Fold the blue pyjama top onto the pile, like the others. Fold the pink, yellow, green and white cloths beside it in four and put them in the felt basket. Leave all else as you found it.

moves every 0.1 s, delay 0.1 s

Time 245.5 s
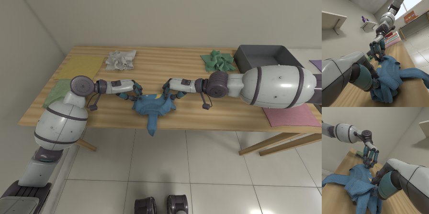C557 R507629352459590516416456533001t520543654i534563655m507566656e650555293 L468629351540590517417543465000t520454654i529434656m506435655e381632240 E495557

R500498514 L499499514
R500499514 L499499514
R500499513 L500499513
R500500514 L500500513
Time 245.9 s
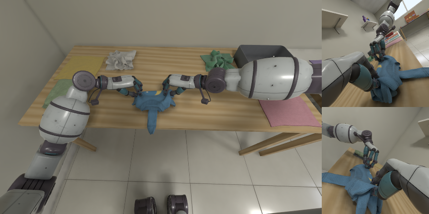C557 R507629358459590516416456533001t520543654i534563655m507566656e647548299 L468629357540590517417544465000t520454654i529434656m506435655e384632246 E495557

R500502513e495502506 L500502512e502500506
R501503513 L500504512e504501507
R503506511 L500505512
R503506512 L501505512
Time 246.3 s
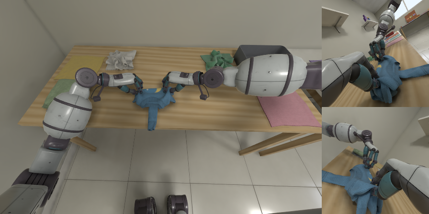C557 R507630363459590515416457533001t520543654i534563655m507566656e645548301 L468630362540590516417544465000t520454654i529434656m506435655e386632250 E495557

R501508512 L499508511
R499509511 L499510510
R500508509 L499508509
R500506506 L500505506
